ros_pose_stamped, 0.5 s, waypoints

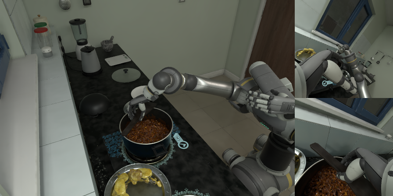R 865 -196 287, 18 21 -96, 77 -64 0, 25, tips 13 20 104, 18 57 105, 4 59 105, -11 60 102, -23 57 92. L 472 50 451, -14 -97 -20, -98 17 -10, 81, tips 13 10 103, 18 -89 104, 3 -89 105, -11 -90 102, -24 -88 86. Camera 1072 434 877, -31 -74 -59, -91 41 -3
right_pose: {position: {x: 0.8651, y: -0.1963, z: 0.2873}, orientation: {x: -0.896, y: -0.420, z: -0.128, w: 0.058}}
right_gripper: {position: 0.0250}
right_thumb: {thumb_x: 0.0129, thumb_y: 0.0203, thumb_z: 0.1042}
right_index: {index_x: 0.0178, index_y: 0.0571, index_z: 0.1050}
right_middle: {middle_x: 0.0038, middle_y: 0.0587, middle_z: 0.1048}
right_ring: {ring_x: -0.0108, ring_y: 0.0599, ring_z: 0.1022}
right_little: {little_x: -0.0232, little_y: 0.0568, little_z: 0.0922}
left_pose: {position: {x: 0.4719, y: 0.0497, z: 0.4510}, orientation: {x: 0.474, y: -0.611, z: 0.439, w: 0.458}}
left_gripper: {position: 0.0806}
left_thumb: {thumb_x: 0.0126, thumb_y: 0.0103, thumb_z: 0.1033}
left_index: {index_x: 0.0177, index_y: -0.0890, index_z: 0.1043}
left_middle: {middle_x: 0.0033, middle_y: -0.0895, middle_z: 0.1053}
left_ring: {ring_x: -0.0106, ring_y: -0.0901, ring_z: 0.1021}
left_little: {little_x: -0.0236, little_y: -0.0879, little_z: 0.0857}

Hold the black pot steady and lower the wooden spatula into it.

right_pose: {position: {x: 0.9079, y: -0.1101, z: 0.2913}, orientation: {x: -0.913, y: -0.378, z: -0.143, w: 0.059}}
right_gripper: {position: 0.0100}
right_thumb: {thumb_x: 0.0118, thumb_y: 0.0424, thumb_z: 0.0972}
right_index: {index_x: 0.0175, index_y: 0.0459, index_z: 0.1020}
right_middle: {middle_x: 0.0033, middle_y: 0.0523, middle_z: 0.1028}
right_ring: {ring_x: -0.0100, ring_y: 0.0545, ring_z: 0.1007}
right_little: {little_x: -0.0233, little_y: 0.0555, little_z: 0.0920}
left_pose: {position: {x: 0.4726, y: 0.0491, z: 0.4513}, orientation: {x: 0.474, y: -0.611, z: 0.438, w: 0.459}}
